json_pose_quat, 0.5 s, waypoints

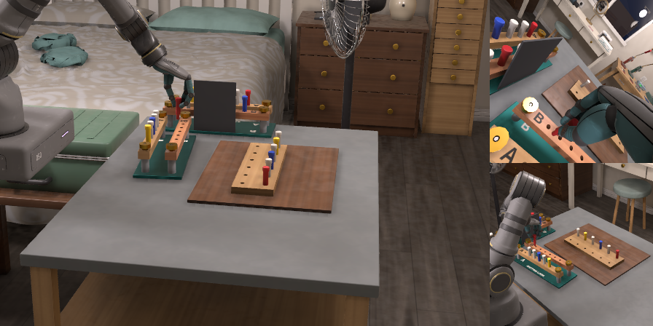R 402 287 118, 0 0 -100, 100 7 0, 3, tips 13 32 104, 18 45 105, 4 50 105. Base. Camera 834 -1588 662, -13 93 -34, 99 15 2
{"arm": {"position": [0.402, 0.287, 0.118], "rotation": [0.001, 0.681, 0.732, 0.000], "gripper": 0.003, "thumb": [0.013, 0.032, 0.104], "index": [0.018, 0.045, 0.105], "middle": [0.004, 0.050, 0.105]}, "base": [0.000, 0.000, 0.000]}

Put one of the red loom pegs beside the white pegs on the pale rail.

{"arm": {"position": [0.352, 0.289, 0.115], "rotation": [0.000, 0.677, 0.736, -0.004], "gripper": 0.000, "thumb": [0.014, 0.042, 0.101], "index": [0.017, 0.038, 0.103], "middle": [0.003, 0.046, 0.103]}}
